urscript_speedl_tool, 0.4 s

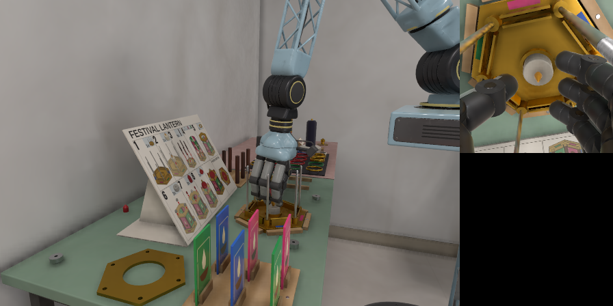R 122 284 779, -5 100 4, -57 0 -82, 43, tips 0 -32 175, 30 27 177, 0 34 178, -30 27 177. Camera 357, 0 21 98, 100 0 0

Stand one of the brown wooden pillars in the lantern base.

speedl(in_tool([-0.013, 0.000, -0.211, 0.00, 0.00, 0.00]), a=5)
rq_move(182)
set_thumb([0.000, 0.000, 0.000])
set_index([0.000, 0.003, 0.000])
set_middle([0.000, -0.007, 0.001])
set_ring([0.000, 0.003, 0.000])
